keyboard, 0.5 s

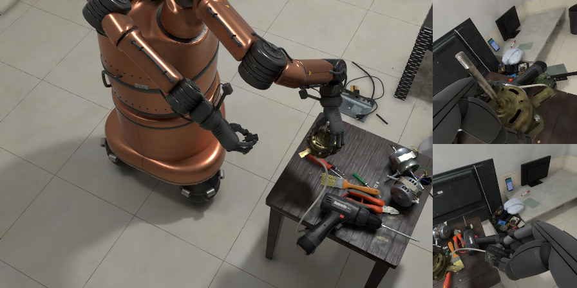R 63 1122 825, 68 63 38, 24 30 -92, 7, tips 13 30 104, 20 50 106, 5 50 105, -9 36 47. L 282 1285 926, -34 92 -17, -51 -3 86, 68, tips 12 0 105, 18 -80 106, 3 -80 106, -11 -80 102. Camera 1460, -2 81 58, 100 2 0

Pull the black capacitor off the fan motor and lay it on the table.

R> d21 f10 w29 i16 e4 l5 x7 L> d86 f64 w40 k3 q7 l1 x15
